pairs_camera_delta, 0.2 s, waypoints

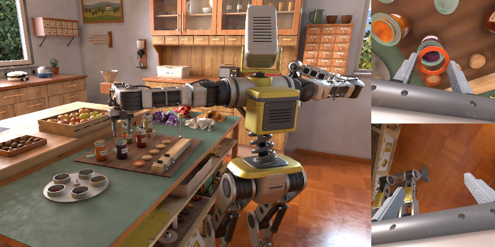R 574 -102 1548, -1 96 28, 96 -7 27, 110. L -303 46 1347, -1 96 27, 86 -13 50, 56. Base. Camera 555, 1 -96 -28

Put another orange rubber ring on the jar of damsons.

R: position x=+0 y=+0 z=+0 | L: position x=-5 y=+18 z=+2 rotation rx=+0.5 ry=+0.4 rz=+0.2 grip=-2 | base forward=+0 left=+0 turn_left=+0.0
